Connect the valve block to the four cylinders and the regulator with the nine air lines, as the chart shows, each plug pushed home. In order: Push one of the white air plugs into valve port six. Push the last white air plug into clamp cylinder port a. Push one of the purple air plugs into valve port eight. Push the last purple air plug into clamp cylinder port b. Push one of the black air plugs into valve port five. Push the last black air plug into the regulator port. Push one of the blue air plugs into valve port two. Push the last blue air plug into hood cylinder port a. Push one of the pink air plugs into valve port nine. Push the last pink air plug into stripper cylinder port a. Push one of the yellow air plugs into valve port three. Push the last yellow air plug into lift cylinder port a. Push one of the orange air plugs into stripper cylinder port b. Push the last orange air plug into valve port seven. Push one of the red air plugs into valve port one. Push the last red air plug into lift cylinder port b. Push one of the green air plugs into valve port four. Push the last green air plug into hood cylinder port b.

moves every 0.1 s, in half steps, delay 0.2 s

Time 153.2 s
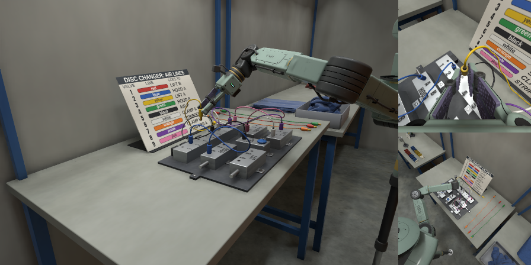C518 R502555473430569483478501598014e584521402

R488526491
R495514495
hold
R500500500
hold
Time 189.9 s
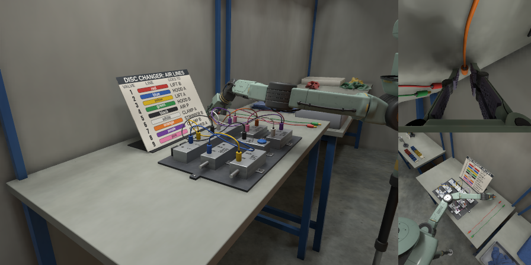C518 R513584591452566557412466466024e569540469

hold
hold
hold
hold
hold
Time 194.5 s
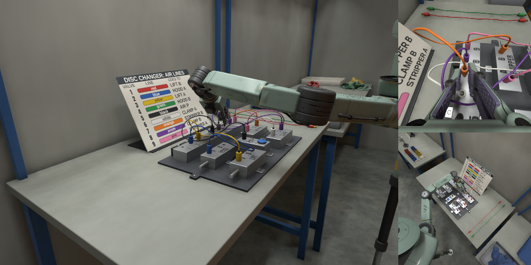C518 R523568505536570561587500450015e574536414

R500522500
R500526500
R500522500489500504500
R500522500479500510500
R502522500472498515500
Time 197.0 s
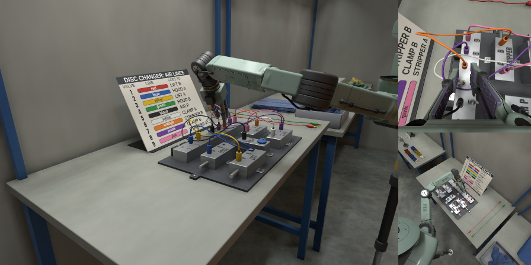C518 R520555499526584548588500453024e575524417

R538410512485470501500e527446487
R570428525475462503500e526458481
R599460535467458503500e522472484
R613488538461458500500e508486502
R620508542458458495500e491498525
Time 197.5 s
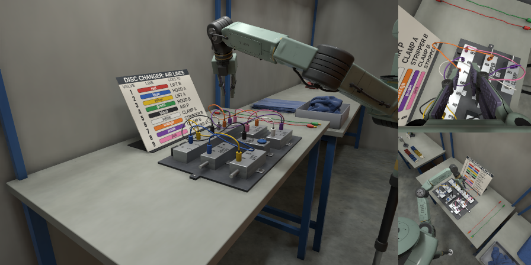C518 R536538504510593536598496482024e582511415

R624516543457458491500e487490544
R624520543458460487500e485486560
R622520542461462483500e493474570
R626520543461462480500e487486581
R626518543462460478500e487492583
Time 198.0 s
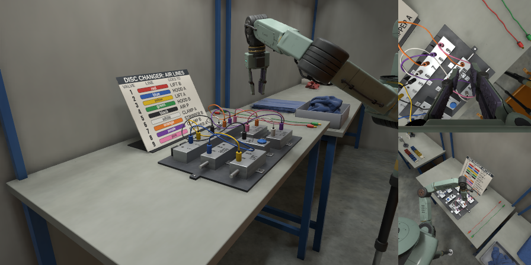C518 R564541514510599507598489517024e580508426

R624518543464462476500e487500583
R626520543465464472500e485514583
R624526543468466469500e484522574
R620534544471466465500e488522565
R607548543475466462500
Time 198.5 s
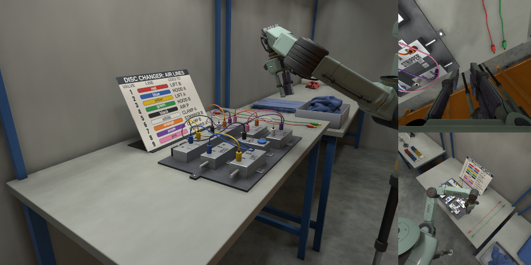C518 R600547526536591480581480555024e576508447

R596562541480470461500
R571576533485476464500
R546580526491484467500
R526572520495488474500
R517558516498492481500
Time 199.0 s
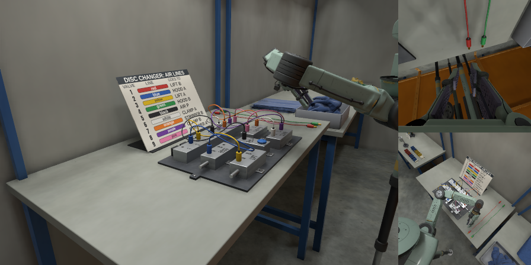C518 R620565534565573477560470574024e572521458

R510542510499494487500
R507526506500496492500
R503512503
hold
hold
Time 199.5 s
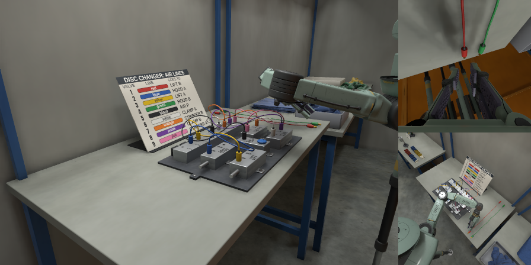C518 R622573536571567479555466577024e569530459

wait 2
R503522505
R508542512500498498500
R511550515
R509546514
R506534509
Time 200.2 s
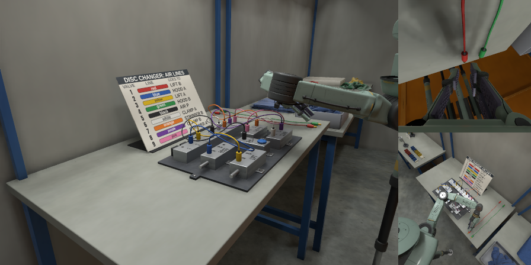C518 R623579538572566480554465577024e569534461

R505524507500500500500
hold
hold
R502506500500500502476
hold
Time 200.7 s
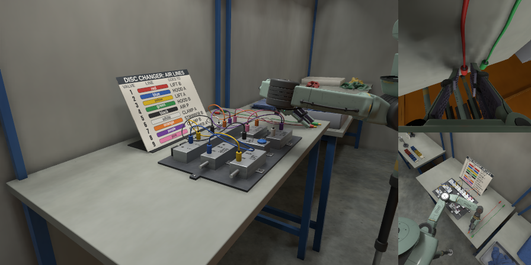C518 R624584539572566479554465577024e568536463

hold
hold
hold
hold
hold
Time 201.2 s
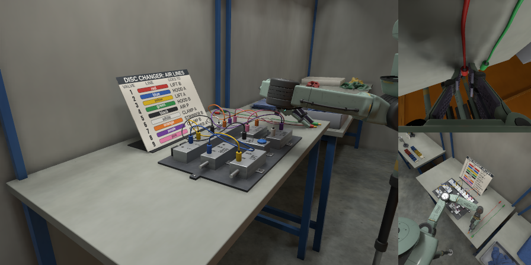C518 R624585539572566479554466577015e569536463

hold
R497482495502498502500
R492462490503498505500
R486448489505496507500
R484448490503494507500
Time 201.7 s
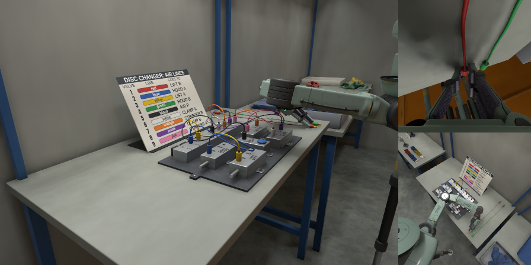C518 R624582539571567480554466577014e569533461

R482448496503494507500
R482446500501494506500
R479444502501492506500
R475438503500490508500
R471426504502488511500e511462486
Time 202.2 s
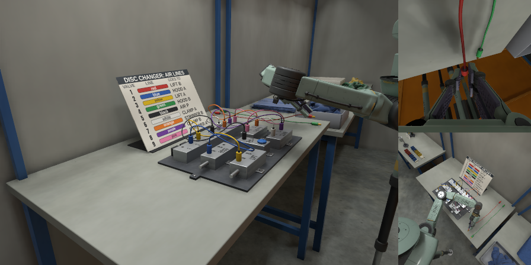C518 R620569537568572485552468579014e570524456

R465416503501486513500e511466488
R457408501501486515500e513466488
R450408496501484516500e510474492
R434414484500482518500e512470482
R418422472500482520500e517462469
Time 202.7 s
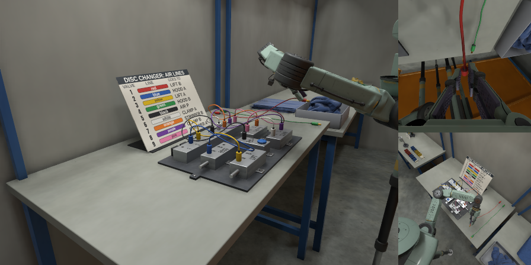C518 R609545538559581495544472585014e573515452

R406438460501482523500
R398450452501482525500
R390462442501484525500
R387472437501484525500
R385484433501486525500
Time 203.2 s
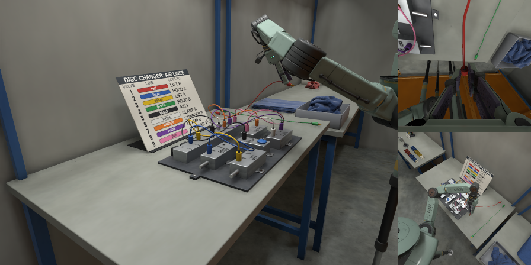C518 R584529527542591505535479591014e578506442

R386492431501486525500
R384498429499488526500
R384502429499488526500
R383504426499488524500
R383504426499488524500
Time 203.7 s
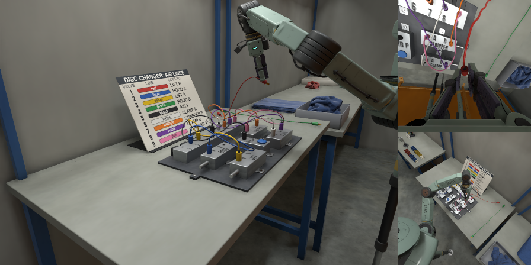C518 R558527511523597509528484595014e581503431

R385506427499490524500
R385506427499490526500
R385506427499488526500
R383504426499488526500
R383506426497490526500
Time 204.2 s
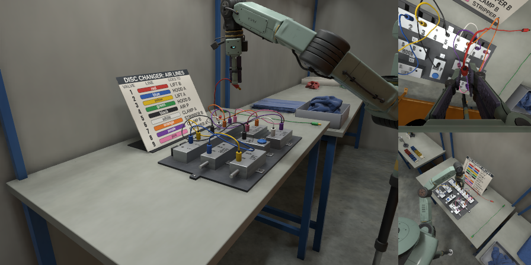C518 R525527490499599511519490598014e582504425

R385506427497490526500
R385510427496490528500
R387516425496490530500
R394530422497492534500e490530469
R404544420498492538500e499542436
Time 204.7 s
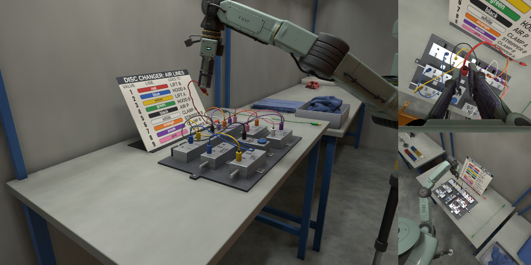C518 R495529471477597507512495599015e581507425

R435564429499492543500e518550395
R467580442499494545500
R500588459501498543500
R521584476503502535500
R528572485502502527500
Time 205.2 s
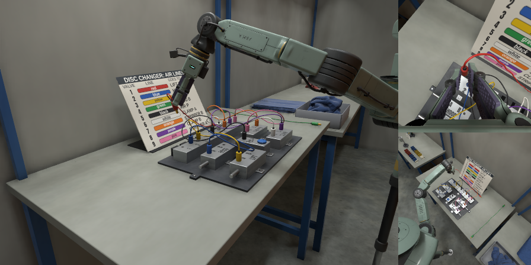C518 R481545455443582503506500600015e586518400

R525558489504502521500
R518544492503502515500
R511528494502500511500
R505512497
R502504498
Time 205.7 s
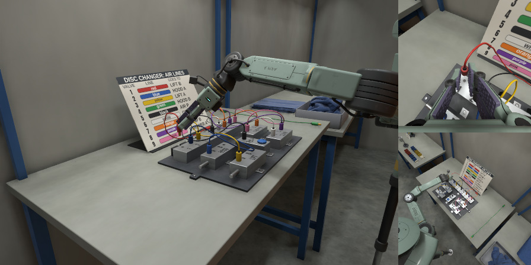C518 R487559452429570506507499600015e595526386

hold
hold
hold
R505510503
R509522504
R508534502
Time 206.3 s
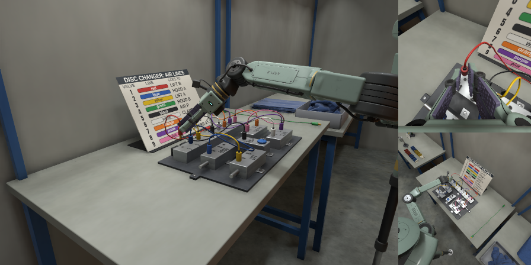C518 R488561452429570506507499600015e596526385

R502536500
R500530500
R500520500
R500516500
R500518500
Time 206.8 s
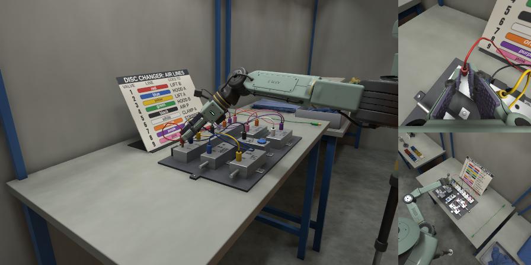C518 R489568452429570506507499600015e596530384

R500522500
R500526500
R500522500498500491500
R498522500497502483500
R498524500499500477500
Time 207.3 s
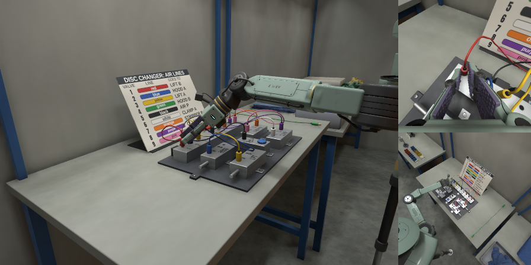C518 R489570452428569506507499600015e595531384

R498520500500500480500
R500522500499500485500
R500526500
hold
hold
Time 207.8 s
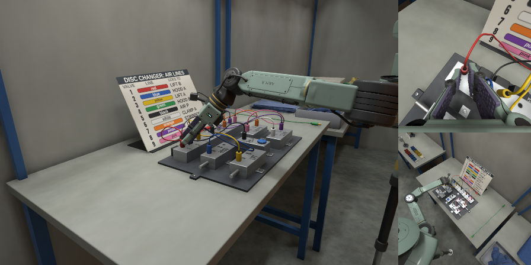C518 R488571452435576506508499600014e593530386

R500516500
R500508500
R500504500
R500502500499500496510
R500500500500500498509
hold
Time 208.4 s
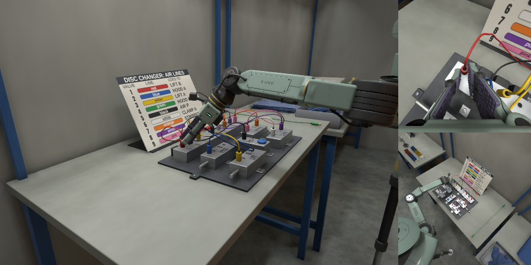C518 R488571452437577505508499600014e593529387

hold
R502496500
R515480499
R527460500500500498500
R536436505499500494500
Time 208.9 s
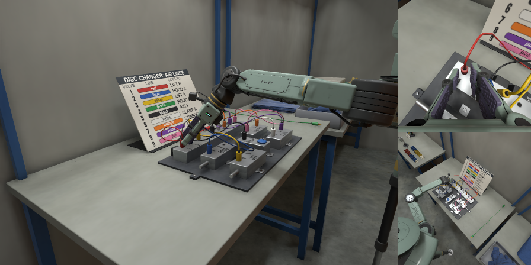C518 R489570452437578506508499600024e593528386

R537420518498500489500
R525416536498500481500
R513418556498498473500e454460572
R507430581501492467500e432476600
R508444600504484464500
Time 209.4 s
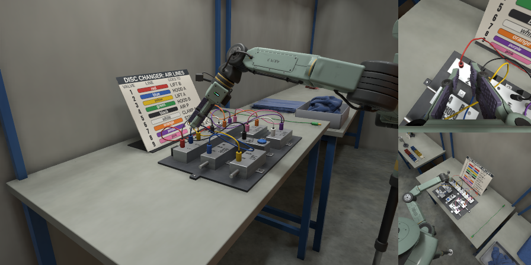C518 R496552457445584505507499600024e591518394

R510458617507476467500
R513472621510470471500
R514484626513466476500
R515490630515462477500
R515496630519460479500
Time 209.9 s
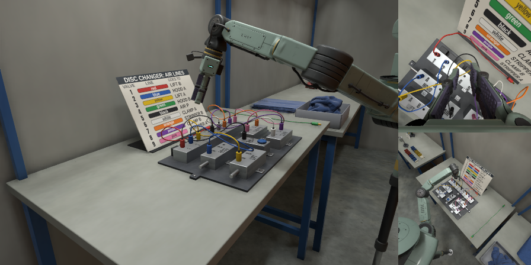C518 R500540487473596503484492598024e577512426

R517502630520460484500
R519520625521460486500
R520536619522460490500
R523564603522460494500
R526584579518464500500
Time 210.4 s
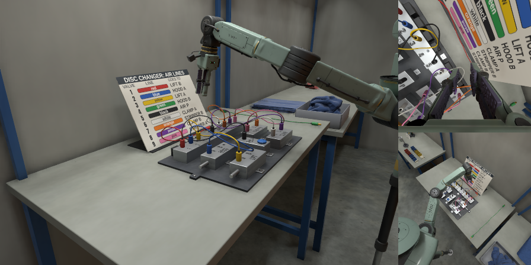C518 R504541517485598512452482586024e573515452

R525596548514470503500
R519590525509476504500
R517582514507482506500
R514566511505486505500e491532474
R511548506503490503500
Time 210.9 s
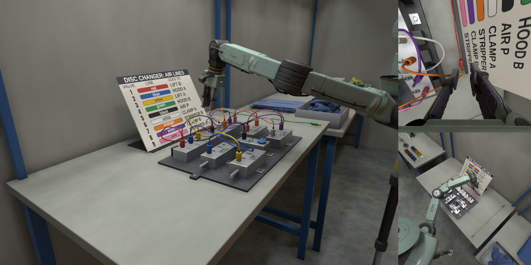C518 R510565533479596519430472565024e570524446

R507532506504494501500
R504518501502496500500
R502510500
hold
hold
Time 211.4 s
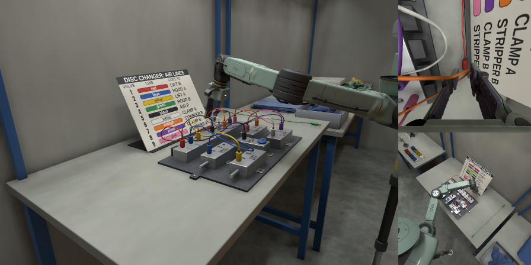C518 R512573534476595520427469560024e569528443

hold
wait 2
R492520507495498495500
R485540513492498490500
R482550517490498488500
R485546513491498492500
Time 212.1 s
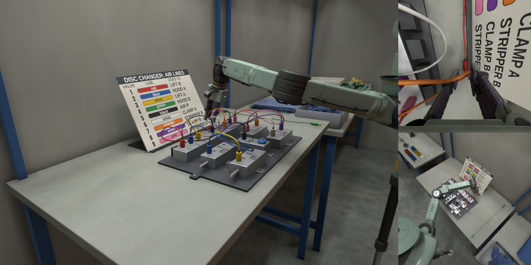C518 R511577536480596517425474561024e568530448

R490536508495498495500
R493524503
R498512502
hold
hold
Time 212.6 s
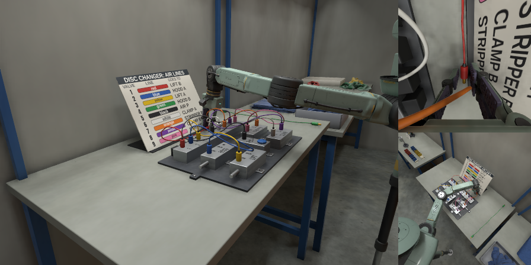C518 R508585537484598513423480561023e568533455

R498504500500500500476
hold
hold
hold
hold
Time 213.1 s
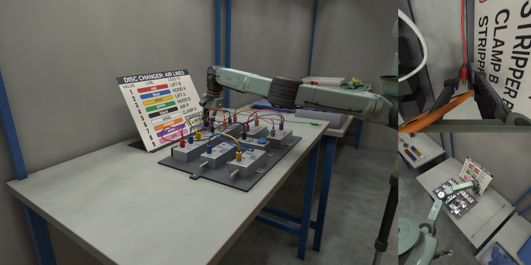C518 R508585537484598512423479561015e568534455

hold
hold
hold
R506482501
R515466505
R530466521500498500500
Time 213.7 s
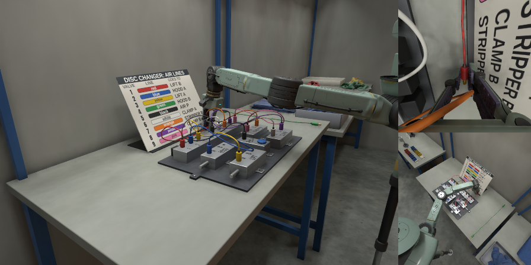C518 R508584537484598513423479561014e568533455

R544482536500496500500
R547494547500494500500
R546502544500494500500
R534512534
R522522521
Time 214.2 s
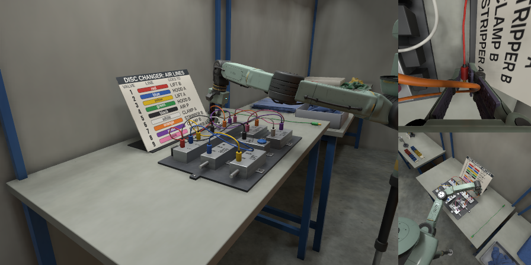C518 R519580546483598512421479558014e569530458

R510526510
R505522503
hold
R500504500
R498500500
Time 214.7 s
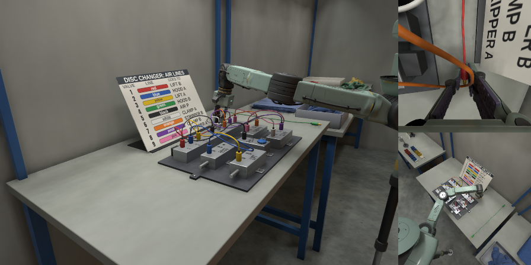C518 R522585549483598512421479557014e569532459

hold
hold
hold
R500500500500498500510
R500500500500498500509
hold
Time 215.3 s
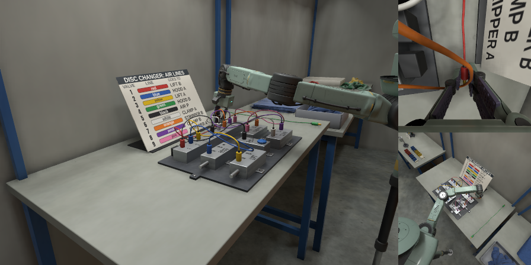C518 R522585549483598512420479557018e569532459

hold
R502486498
R507462497
R503436495498500498500
R493422494495500493500
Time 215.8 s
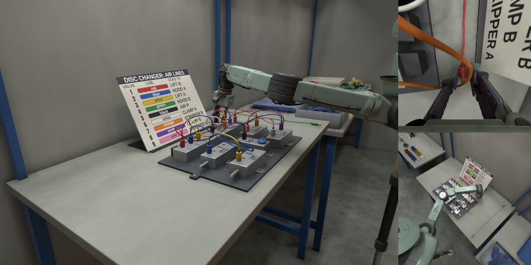C518 R522581549483598512420479557024e569530459

R476428489503502484500
R456454476520506474500
R463490470539510471500
R498516479554510479500
R528526492557510490500
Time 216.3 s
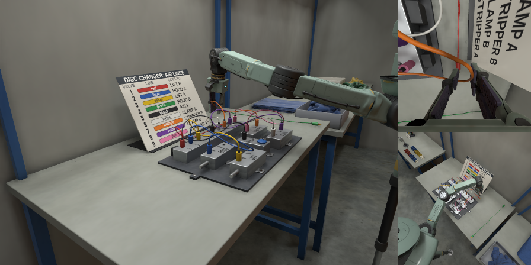C518 R516568544502596529420484558024e569529459

R536522495552510497500
R529516496539510498500
R521512498527508498500
R514508501517504497500
hold
